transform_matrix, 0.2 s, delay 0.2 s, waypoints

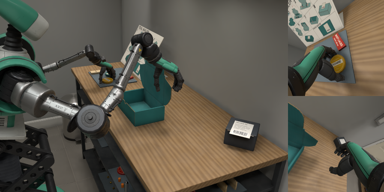R 606 -300 1014, 0 0 -100, 98 -18 0, 52, tips 15 13 124, 21 80 125, 4 80 125, -13 81 122, -28 83 109. L 574 381 805, -1 0 -100, -94 -35 1, 84, tips 15 2 124, 21 -95 126, 4 -99 125, -13 -96 121, -28 -99 105. Base. Camera 92 -1202 1452, 38 82 -42, 91 -41 1
right matrix: 0.176 0.984 0.003 0.606 0.984 -0.176 0.003 -0.300 0.003 0.003 -1.000 1.014; gripper: 0.052; thumb: 0.015 0.013 0.124; index: 0.021 0.080 0.125; middle: 0.004 0.080 0.125; ring: -0.013 0.081 0.122; little: -0.028 0.083 0.109
left matrix: 0.345 -0.938 -0.009 0.574 -0.938 -0.345 0.004 0.381 -0.007 0.007 -1.000 0.805; gripper: 0.084; thumb: 0.015 0.002 0.124; index: 0.021 -0.095 0.126; middle: 0.004 -0.099 0.125; ring: -0.013 -0.096 0.121; little: -0.028 -0.099 0.105
base: 0.000 0.000 0.000

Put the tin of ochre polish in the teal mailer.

right thumb: 0.014 0.013 0.124; index: 0.021 0.080 0.126; middle: 0.004 0.081 0.125
left matrix: 0.345 -0.938 -0.007 0.573 -0.938 -0.345 0.005 0.381 -0.007 0.005 -1.000 0.803; gripper: 0.070; thumb: 0.015 -0.006 0.124; index: 0.021 -0.088 0.126; middle: 0.004 -0.091 0.125; ring: -0.013 -0.087 0.121; little: -0.028 -0.104 0.103
